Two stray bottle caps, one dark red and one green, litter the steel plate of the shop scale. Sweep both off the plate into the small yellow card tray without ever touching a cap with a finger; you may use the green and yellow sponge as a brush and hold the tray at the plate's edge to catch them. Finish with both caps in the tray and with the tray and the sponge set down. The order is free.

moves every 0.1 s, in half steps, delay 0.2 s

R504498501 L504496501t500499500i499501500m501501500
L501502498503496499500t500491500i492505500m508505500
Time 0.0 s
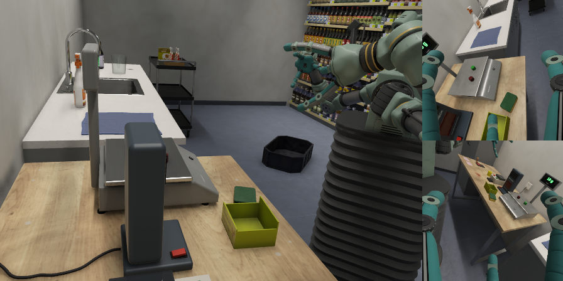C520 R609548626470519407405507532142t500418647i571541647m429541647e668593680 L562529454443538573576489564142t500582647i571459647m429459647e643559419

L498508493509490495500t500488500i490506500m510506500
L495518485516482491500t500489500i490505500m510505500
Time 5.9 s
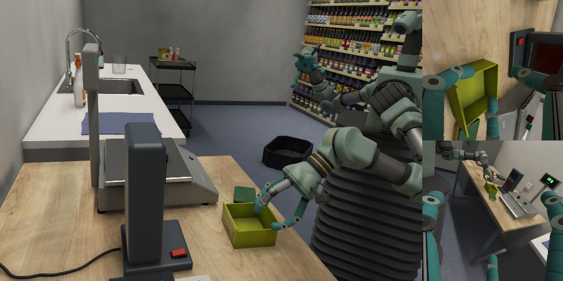C520 R609548627470519407405507532142t500418647i571541647m429541647e668593680 L542609421431571485451439438051t500533647i529483647m471483647e649588426

L498542499t500497500i497502500m503502500
L500526500t500494498i493504497m508504497
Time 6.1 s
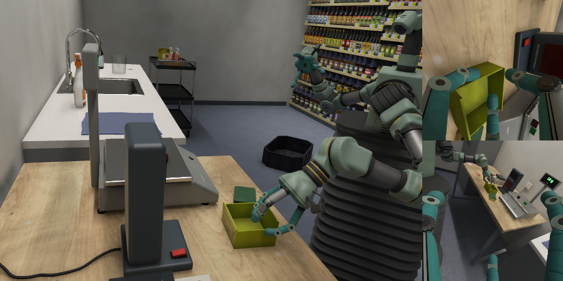C520 R609548627470519407405507532142t500418647i571541647m429541647e668593680 L541614420431571484451439438037t500526647i523487647m477487647e650591427

Lt500487495i485508493m515509493
Lt500498499i497502499m503502499
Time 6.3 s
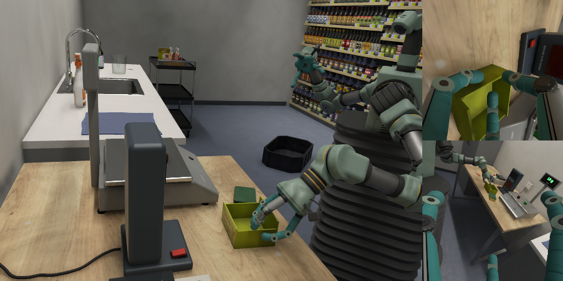C520 R609548627470519407405507532142t500418647i571541647m429541647e668593680 L540618420431571485451439438032t500524646i520488646m479488646e650592428

Lt500505502i505497503m494497503
Lm491495505
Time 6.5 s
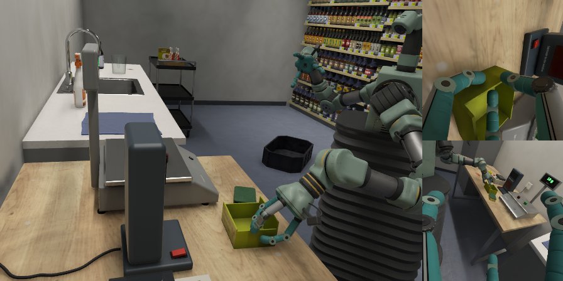C520 R609548627470519407405507532142t500418647i571541647m429541647e668593680 L540619420431571484451439438013t500516643i512493642m488493642e650592428

Lt500500502i501500503m499499503
L504498501t500497501i497502501m503502501
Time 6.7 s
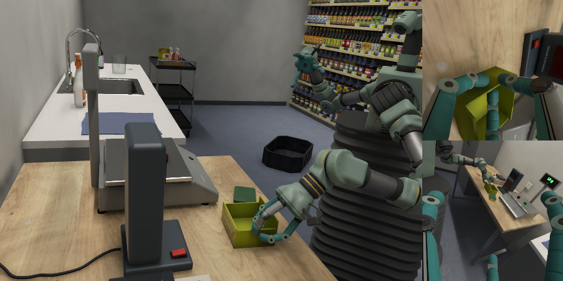C520 R609548627470519407405507532142t500418647i571541647m429541647e668593680 L540619420431571484451439438024t500521645i517490645m483490645e650592428

L506498502500498500500t500495500i496502500m505503500
Lt500495500i495503500m505503500
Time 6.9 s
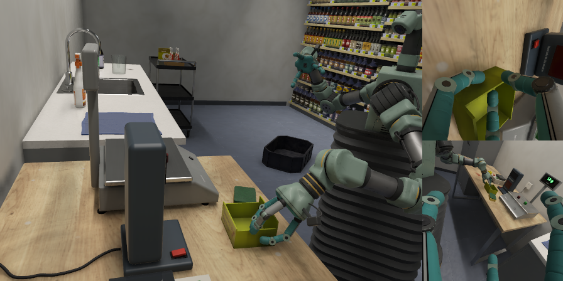C520 R609548627470519407405507532142t500418647i571541647m429541647e668593680 L540619420431571484451439438026t500521647i518490647m482490647e650592428

Lt500495500i495503500m505503500
Lt500495500i495503500m505503500
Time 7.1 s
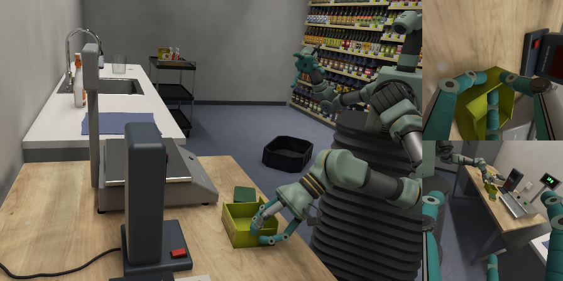C520 R609548627470519407405507532142t500418647i571541647m429541647e668593680 L541619420431571484451439438020t500518647i515491647m485491647e650592428

Lt500495500i495503499m505503499
Lt500495500i495503500m505503500
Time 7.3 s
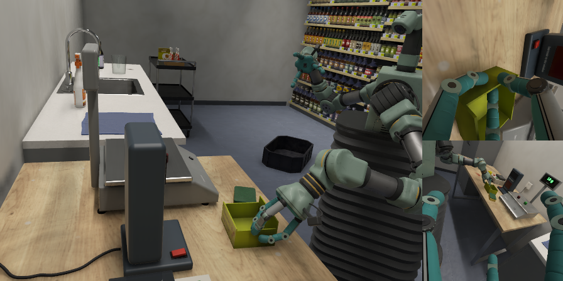C520 R609548627470519407405507532142t500418647i571541647m429541647e668593680 L541619420431571484452439437013t500515647i512493647m487493647e650592428

Lt500495500i495503500m505503500
Lt500499500i495503500m501500500
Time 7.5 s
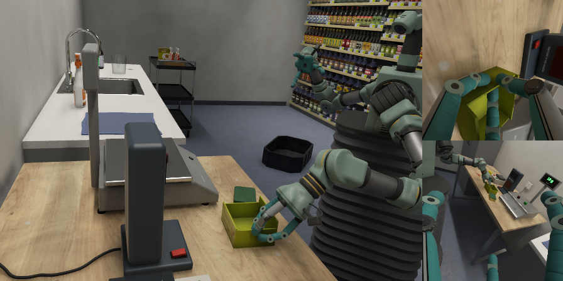C520 R609548627470519407405507532142t500418647i571541647m429541647e668593680 L541619420431571484452439437007t500512647i510495647m490494647e650592428

Lt500498499i496501498m505502497
L502498501t500494496i491503494m510506493
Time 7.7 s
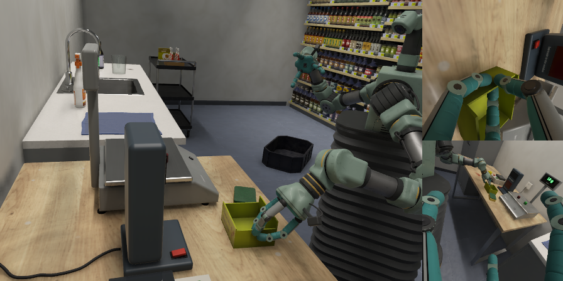C520 R609548627470519407405507532142t500418647i571541647m429541647e668593680 L541619420431571484452439437005t500510647i509496648m490495648e650592428

L500494500t500490494i487506491m516509490
L490474503502498501500t500489494i486506491m516509490
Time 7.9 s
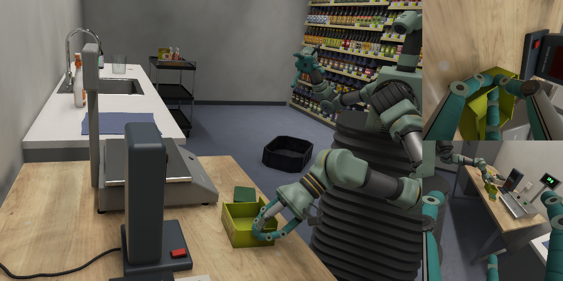C520 R609548627470519407405507532142t500418647i571541647m429541647e668593680 L541619420431571484452439437004t500510647i508497647m491495648e650592428

L476452506t500491495i487505492e464482492
L444446512504496501500
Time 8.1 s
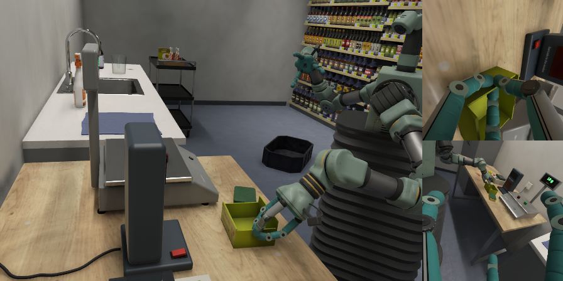C520 R609548627470519407405507532142t500418647i571541647m429541647e668593680 L540619420431571484452439437001t500509646i507498646m491495647e649592428

L414454516506494502500
R502498501 L390470517506492502500i487504493m515510491e394442491
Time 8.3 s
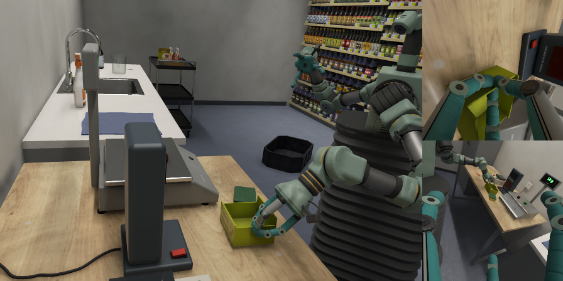C520 R609548626470519407405507532142t500418647i571541647m429541647e668593680 L538615421431571484452439436001t500508645i507498646m492495647e645590427

L388486518506492502500m514510491e394422491
L405504518i487503493e412422493
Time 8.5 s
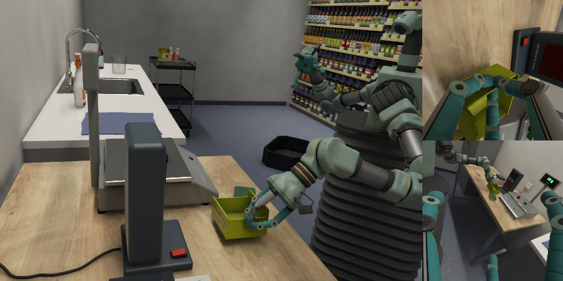C520 R609548627470519407405507532142t500418647i571541647m429541647e668593680 L530611422431571484454440435000t500508645i507498646m492495647e636586427

L431518518e434440500
L457528517501498503500e454456501
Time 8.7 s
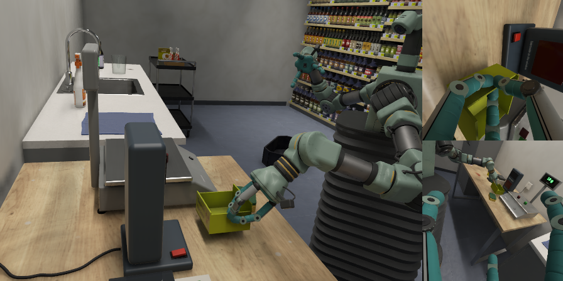C520 R608548626470519407405507532142t500418647i571541647m429541647e668593680 L517611424431571483456441432000t500508645i507498646m492495647e628579426

L474532518t500491495e465462501
L482530519
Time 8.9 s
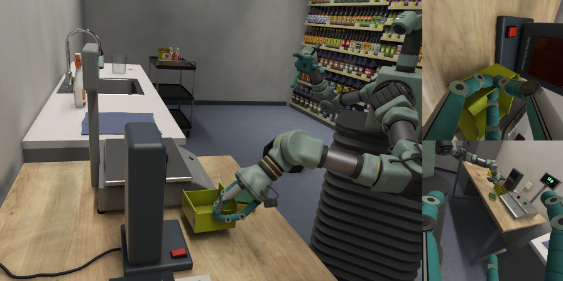C520 R608548626470519407405507532142t500418647i571541647m429541647e668593680 L513614425431571483456441432000t500508645i507498646m491495647e623575426

L487524516500500500500
L492514510
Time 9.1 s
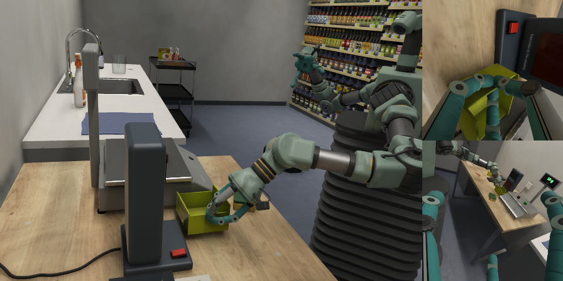C520 R609548626470519407405507532142t500418647i571541647m429541647e668593680 L511616427431570483457441432000t500508645i507498646m491495647e621572426

hold
Li487502493m514510490
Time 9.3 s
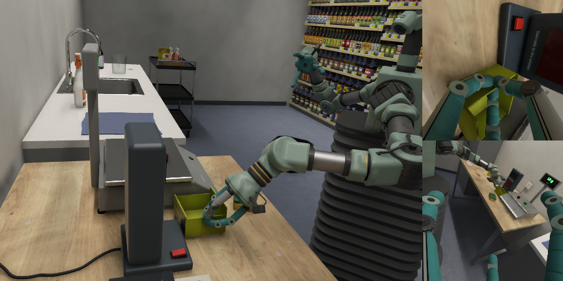C520 R609548627470519407405507532142t500418647i571541647m429541647e668593680 L509619428431571483457441432000t500508645i506498646m491495647e620571426

hold
hold
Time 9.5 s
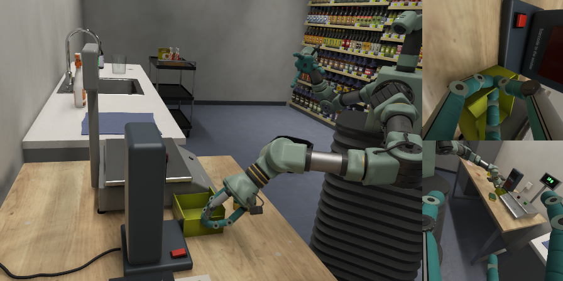C520 R609548627470519407405507532142t500418647i571541647m429541647e668593680 L509619428431571483457441432000t500508645i506498646m491495647e619571426

Lt500495498i494501497m508505496e498490499
Lt500501500i500501500m501500500
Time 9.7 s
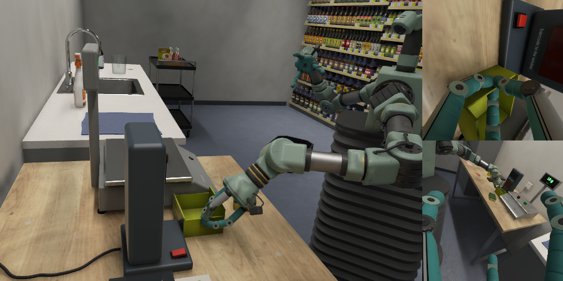C520 R609548627470519407405507532142t500418647i571541647m429541647e668593680 L509619428431571483457441432000t500508645i506497646m491495647e619571426

Lt500502500i501499500m499499500
Lt500503500i502499500m498499500
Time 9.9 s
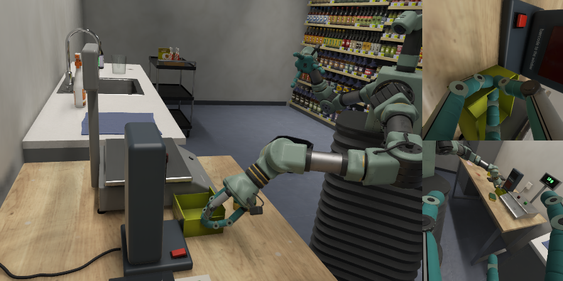C520 R609548626470519407405507532142t500418647i571541647m429541647e668593680 L509619428431571483457441432001t500508646i507497646m491495647e619570426

Lt500503500i503498500m497499500
Lt500508500i509494500m493496499
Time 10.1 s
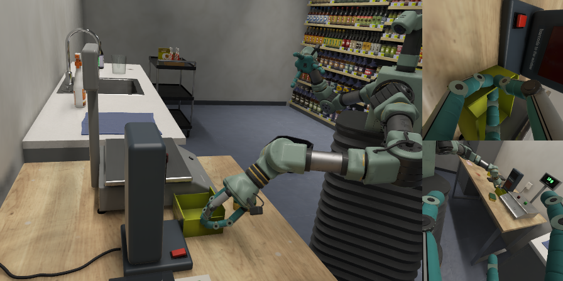C520 R609548626470519407405507532142t500418647i571541647m429541647e668593680 L509619428431570483457441432005t500510646i508497646m489494648e619570426

Lt500516500i515490500m487492499
Lt500523501i520487501m481489500
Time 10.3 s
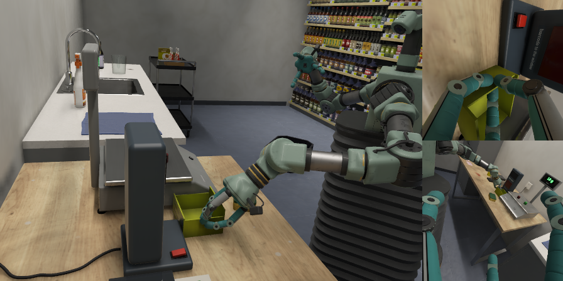C520 R609548626470519407405507532142t500418647i571541647m429541647e668593680 L509619428431571483457441432010t500513646i511495646m487493647e619570426

Lt500526501i523486501m478487500
Lt500527501i524485501m476486500
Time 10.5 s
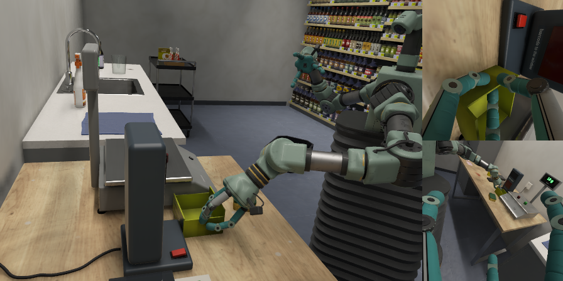C520 R609548626470519407405507532142t500418647i571541647m429541647e668593680 L509619428431571483457441432027t500522646i518490646m481489647e619570426

Lt500526500i524486500m477487500
Lt500517499
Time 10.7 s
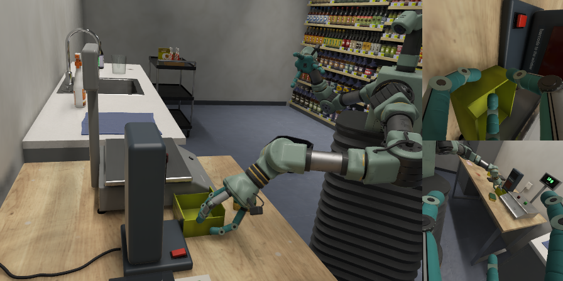C520 R609548626470519407405507532142t500418647i571541647m429541647e668593680 L509619428431571483457441432059t500539647i532482647m468481647e619570426

Lt500508499m491495499
L504496501t500502500i507496499
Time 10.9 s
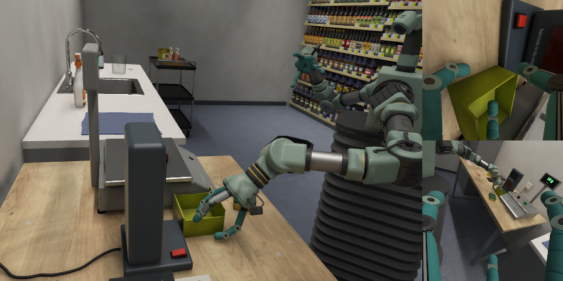C520 R609548626470519407405507532142t500418647i571541647m429541647e668593680 L509619428431571483457441432092t500556647i545474648m454473647e619570426

Li507495499
hold
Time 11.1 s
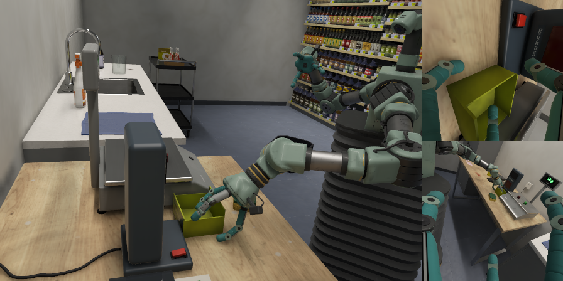C520 R609548627470519407405507532142t500418647i571541647m429541647e668593680 L509619428431570483457441432100t500560646i548473647m449470647e619570426

Li507494499
Li507494499
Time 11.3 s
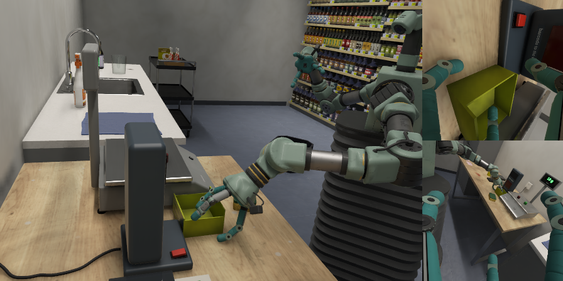C520 R609548627470519407405507532142t500418647i571541647m429541647e668593680 L509618428431570483457441432102t500560647i550472647m448470646e619570426

Li507494499
Li508493499
Le494488500
Li508493499
L504498500i508492499
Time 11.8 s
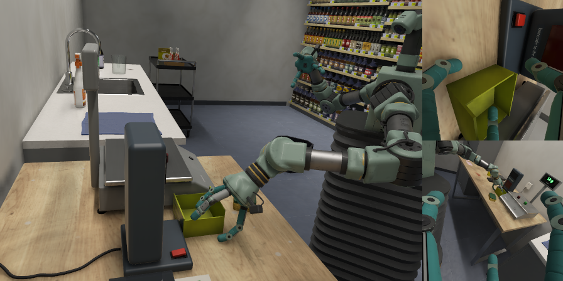C520 R609548627470519407405507532142t500418647i571541647m429541647e668593680 L509618428431570483457441432102t500560647i550472647m448470646e619569426

Li509492499e496484499
L504484500
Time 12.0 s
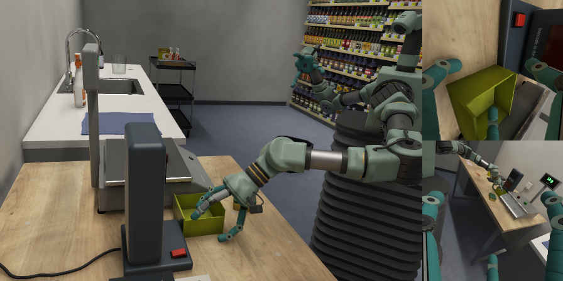C520 R609548627470519407405507532142t500418647i571541647m429541647e668593680 L509618428431571483457441432102t500560647i550472647m448470646e619568426

L504462501i509492499
L508434507
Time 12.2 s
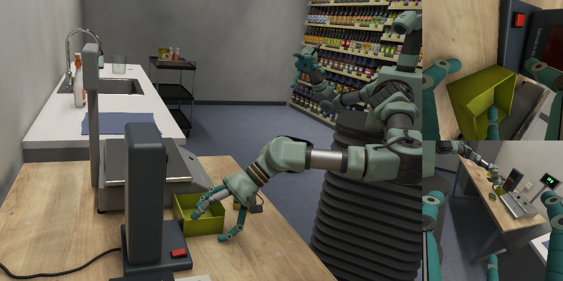C520 R609548627470519407405507532142t500418647i571541647m429541647e668593680 L509618428431571483457441432104t500560647i552470647m448470646e619567426

L512410518i500499500
L520404531i495505501
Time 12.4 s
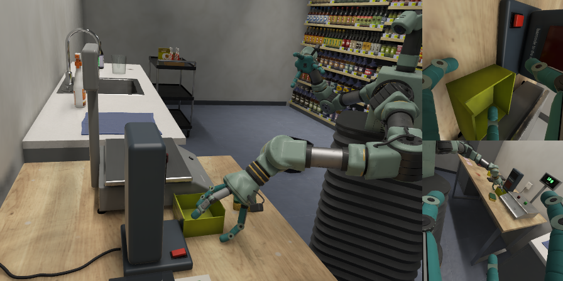C520 R608548626470519407405507532142t500418647i571541647m429541647e668593680 L509614428431571483457441432110t500560647i558464646m448470646e619566425

L525408546500498500500i494506501
L518426563501488498500i495504500
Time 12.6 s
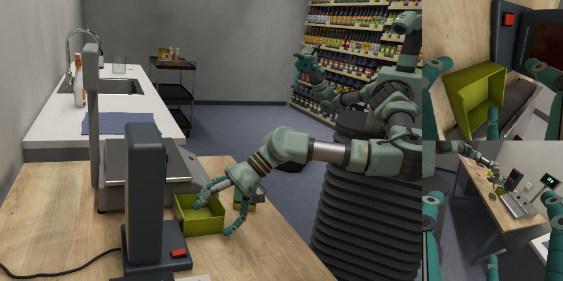C520 R608548626470519407405507532142t500418647i571541647m429541647e668593680 L510608430431571483457441432109t500560647i558465646m448470646e620565425

L504448577500474494500i497502500
L492468587499464491500
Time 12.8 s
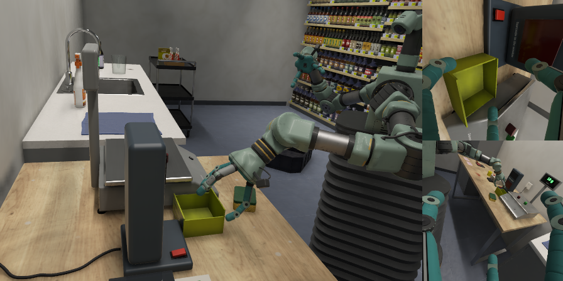C520 R609548627470519407405507532142t500418647i571541647m429541647e668593680 L513600434431571483457441431106t500560647i554469647m448470646e620564425

L488480590500460489500
L490486591498458488500
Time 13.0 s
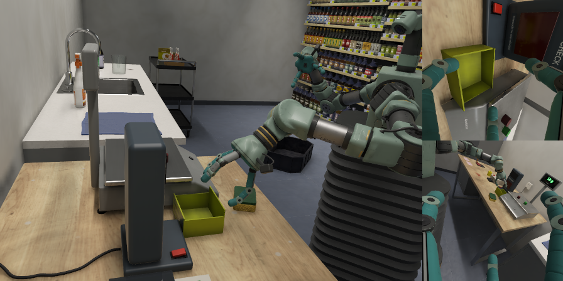C520 R609548626470519407405507532142t500418647i571541647m429541647e668593680 L513596440434572477462442428104t500560647i552470646m448470646e614559427

L497488589499458487500
L503492589497458486500
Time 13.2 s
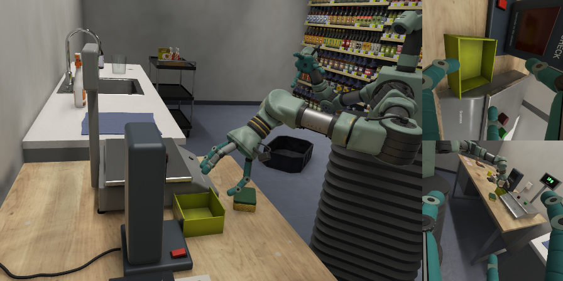C520 R608548627470519407405507532142t500418647i571541647m429541647e668593680 L511595448440574470469443424104t500560647i552470647m448470646e605555431

L513496587495458485500e399446581
L523502584491458484500e406442586
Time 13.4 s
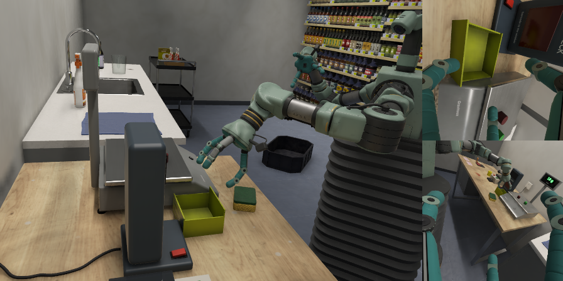C520 R608548627470519407405507532142t500418647i571541647m429541647e668593680 L511594457449577460478444420104t500560647i552470647m448470646e597550436

L532506582488460482500
L545514576486462482500
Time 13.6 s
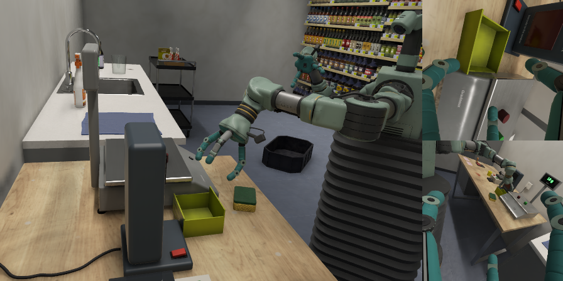C520 R609548626470519407405507532142t500418647i571541647m429541647e668593680 L513595464458578453486443419104t500560647i552470647m448470646e589546443

L560522571482466480500
L578534563481470477500
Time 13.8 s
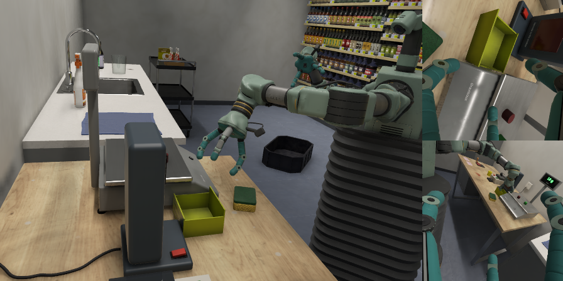C520 R609548627470519407405507532142t500418647i571541647m429541647e668593680 L515596469466578447491441420104t500560647i552470647m448470646e582542451

L595542553477476476500e452478573
L596544535479482477500e464484559
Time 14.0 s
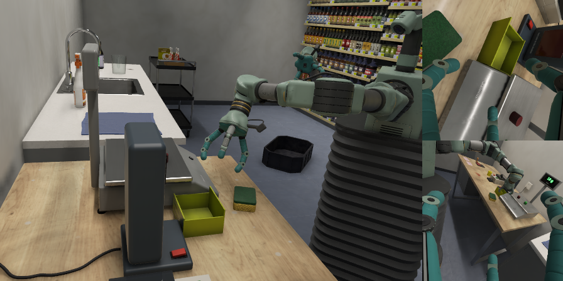C520 R609548627470519407405507532142t500418647i571541647m429541647e668593680 L522599476478576438496436423104t500560647i552470647m448470646e577539457

L583536520481488482500e474490545
L557524509488492487500e481500531
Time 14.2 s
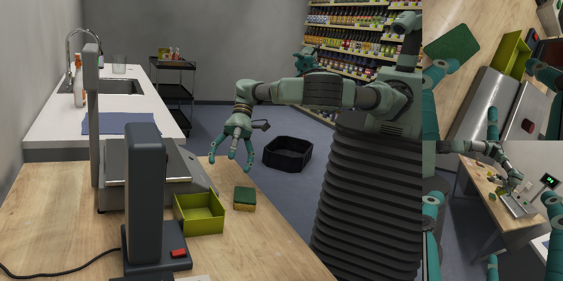C520 R609548627470519407405507532142t500418647i571541647m429541647e668593680 L529602479486574434496433426104t500560647i552470647m448470646e574538463

L531512504e488502519
hold
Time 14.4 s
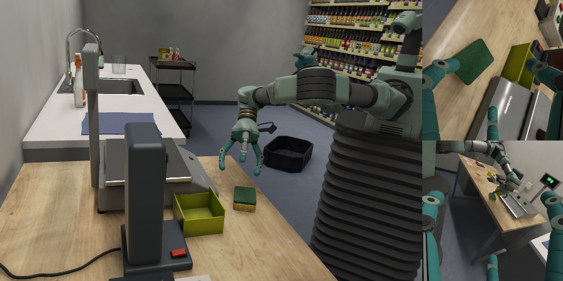C520 R609548627470519407405507532142t500418647i571541647m429541647e668593680 L536605481492570429495429430104t500560647i552470647m448470646e572537465

hold
hold
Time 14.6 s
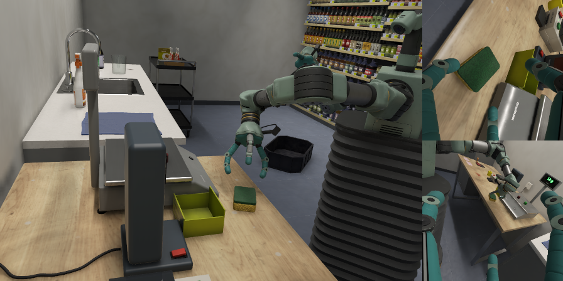C520 R609548627470519407405507532142t500418647i571541647m429541647e668593680 L538606481494569428494428431104t500560647i552470647m448470646e572537466

hold
L503518488t500496500i496503500m505503500
L505538476
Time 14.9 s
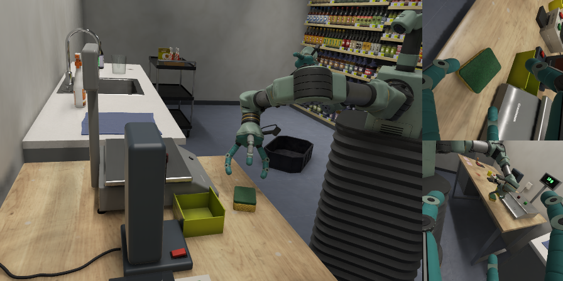C520 R609548627470519407405507532142t500418647i571541647m429541647e668593680 L538606481494569428494428431104t500560647i552470647m448470646e572537466

L505554470i496503500m505503500
L503552475t500498500i496502500
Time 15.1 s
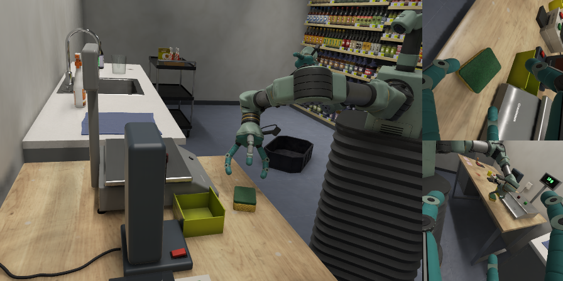C520 R609548627470519407405507532142t500418647i571541647m429541647e668593680 L538608480494569428494428431100t500558647i550471647m450471646e572539465

L501548481t500498500m502501500
L501540487t500498500
